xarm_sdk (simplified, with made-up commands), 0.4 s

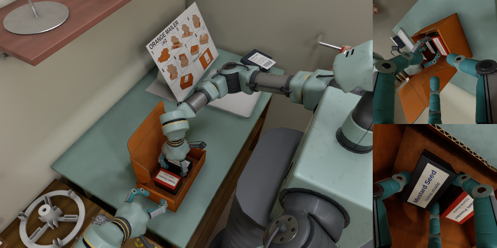R 449 -2 49, 0 1 -100, -4 100 1, 66, tips 0 -49 147, 32 18 151, -32 18 151. L 404 200 159, 3 -79 -61, -2 61 -79, 44, tips 0 30 146, 26 -15 147, -26 -15 146. Base. Camera 137 451 933, 33 -55 -76, -86 -51 -1
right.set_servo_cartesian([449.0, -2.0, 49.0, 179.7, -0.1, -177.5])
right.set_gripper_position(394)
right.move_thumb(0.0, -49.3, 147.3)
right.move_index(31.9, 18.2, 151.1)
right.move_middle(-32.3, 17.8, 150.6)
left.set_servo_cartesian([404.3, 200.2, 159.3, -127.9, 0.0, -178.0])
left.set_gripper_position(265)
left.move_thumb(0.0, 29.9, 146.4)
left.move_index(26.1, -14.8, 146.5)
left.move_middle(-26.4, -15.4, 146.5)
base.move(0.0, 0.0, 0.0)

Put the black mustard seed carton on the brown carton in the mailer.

right.set_servo_cartesian([449.1, -2.6, 48.4, 179.7, -0.1, -177.5])
right.set_gripper_position(483)
right.move_thumb(0.0, -59.3, 146.3)
right.move_index(36.9, 21.2, 151.1)
right.move_middle(-37.3, 20.8, 150.6)
left.set_servo_cartesian([404.4, 200.3, 159.1, -127.9, 0.0, -178.0])
left.set_gripper_position(264)
left.move_thumb(0.0, 30.0, 146.4)
left.move_index(25.9, -15.0, 146.1)
left.move_middle(-26.9, -15.2, 146.8)
